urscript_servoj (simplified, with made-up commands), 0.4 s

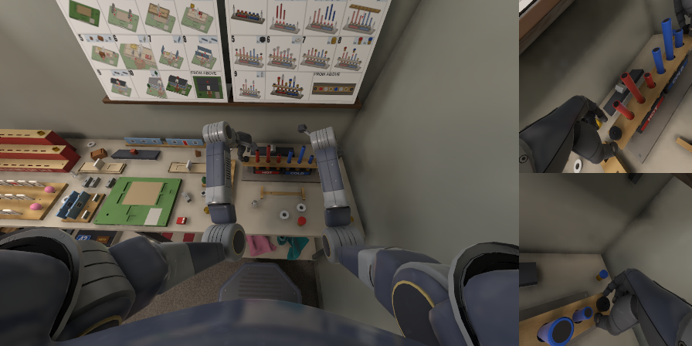R joints 3 30 -10 80 -24 -87 51, 575 -253 110, 0 1 -100, 67 -74 0, 21, tips 15 22 124, 15 72 126, 6 44 74, -10 40 66, -21 39 60. L joints -38 36 41 84 -7 -78 -27, 576 78 136, 0 0 -100, -93 38 0, 26, tips 15 -18 125, 15 -75 126, 7 -44 74, -10 -40 66, -22 -39 59. Torso joints 651. Base. Camera 105 2 700, 56 2 -83, 3 -100 0
right: servoj([0.0485, 0.5183, -0.1792, 1.3995, -0.4218, -1.5133, 0.8954])
right: rq_move(200)
right: set_thumb([0.015, 0.022, 0.124])
right: set_index([0.015, 0.072, 0.126])
right: set_middle([0.006, 0.044, 0.074])
right: set_ring([-0.010, 0.040, 0.066])
right: set_little([-0.021, 0.039, 0.060])
left: servoj([-0.6644, 0.6342, 0.7164, 1.4598, -0.1301, -1.3557, -0.4713])
left: rq_move(186)
left: set_thumb([0.015, -0.018, 0.125])
left: set_index([0.015, -0.075, 0.126])
left: set_middle([0.007, -0.044, 0.074])
left: set_ring([-0.010, -0.040, 0.066])
left: set_little([-0.022, -0.039, 0.059])
set_torso([0.651])
set_base([0.000, 0.000, 0.0000])

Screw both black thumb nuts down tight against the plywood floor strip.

right: servoj([0.0875, 0.4893, -0.1839, 1.4436, -0.3521, -1.4533, 0.7444])
right: rq_move(197)
right: set_thumb([0.015, 0.022, 0.125])
right: set_index([0.015, 0.073, 0.126])
left: set_middle([0.006, -0.044, 0.074])
left: set_ring([-0.010, -0.040, 0.065])
left: set_little([-0.022, -0.040, 0.059])
set_base([0.000, 0.000, -0.0002])
